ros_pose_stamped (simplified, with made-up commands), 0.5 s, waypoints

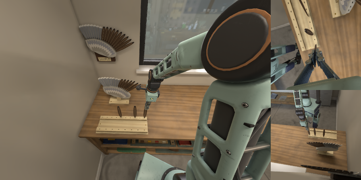R 372 245 185, -4 7 -100, 92 38 -1, 2. Base. Head 24 45. Camera -5 168 736, 65 29 -71, 41 -91 0
pose: {position: {x: 0.3716, y: 0.2451, z: 0.1848}, orientation: {x: -0.556, y: -0.830, z: -0.021, w: 0.036}}
gripper: {position: 0.0018}
base: {forward: 0.0000, left: 0.0000, turn_left: 0.000}
head: {pan: 0.417, tilt: 0.784}

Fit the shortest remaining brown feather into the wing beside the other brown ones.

pose: {position: {x: 0.4046, y: 0.2568, z: 0.2458}, orientation: {x: -0.550, y: -0.833, z: -0.029, w: 0.044}}
gripper: {position: 0.0000}
base: {forward: -0.0001, left: 0.0002, turn_left: 0.000}
